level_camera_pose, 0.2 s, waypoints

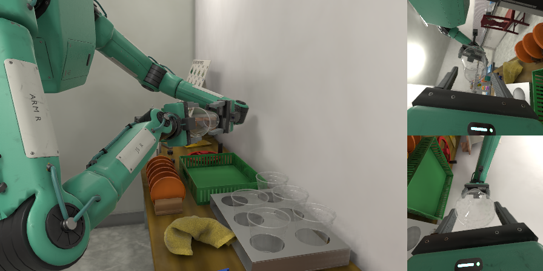R -23 183 919, 46 11 88, -9 -98 17, 87. L 31 193 1020, -46 -4 -89, -3 100 -3, 78. Base. Camera 452, 0 23 97, 100 0 0
R494546480546511588491402517087 L508548505454496411497600497078 B500500500

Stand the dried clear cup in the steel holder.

R494545476547517587493403523084 L508547507458510410498599512078
